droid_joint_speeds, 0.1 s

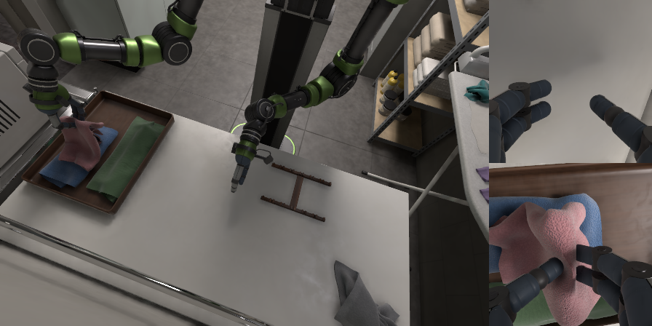R joints 37 27 85 20 -85 145, 555 -551 985, -11 -1 -99, -99 0 11, 8, tips 0 -15 144, 12 10 146, -12 10 146. L joints -38 -3 102 -57 -45 -120, 551 -5 927, 56 -1 -83, 83 0 56, 37, tips 0 28 145, 12 -26 146, -12 -26 146. Torso joints 694. Base. Camera 859 59 1628, -48 -8 -87, -32 94 9

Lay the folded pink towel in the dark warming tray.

[-0.01, -0.07, -0.03, -0.21, -0.15, -0.02, 1.00, 0.000, 0.000, 0.000, 0.000, 0.000, 0.000, 0.000, 0.000, 0.000, 0.00, 0.00, 0.00, 0.00, 0.00, 0.00, 0.71, 0.000, 0.000, 0.000, 0.000, 0.000, 0.000, 0.000, 0.000, 0.000, 0.000, 0.000, 0.000, 0.00]
